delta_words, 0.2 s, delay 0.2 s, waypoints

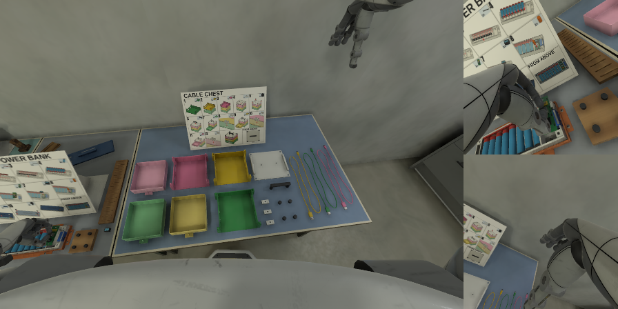R 301 231 501, 0 100 0, 1 0 100, 104, tips 9 -10 133, 25 112 135, 6 113 135, -11 113 131. L -685 710 126, 6 100 4, 20 2 -98, 0, tips 18 -40 123, 19 -61 124, 7 -48 71, -11 -46 63. Base. Camera 785, 0 82 57, 100 0 0

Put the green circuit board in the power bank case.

R right 0t500500500m500500500 L left 25 down 24 near 4 tipaway 0t500494498i501506497m500500499r500500499 B500500500
